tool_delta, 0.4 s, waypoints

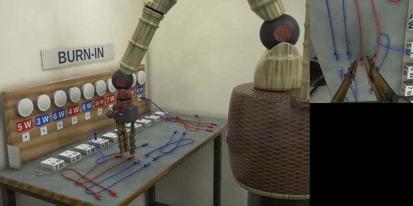R -117 481 1337, 3 100 6, -82 -1 57, 26. Base. Camera 1309, -1 22 98, 100 3 0

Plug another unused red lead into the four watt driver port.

R499501529500500500493 B500500500
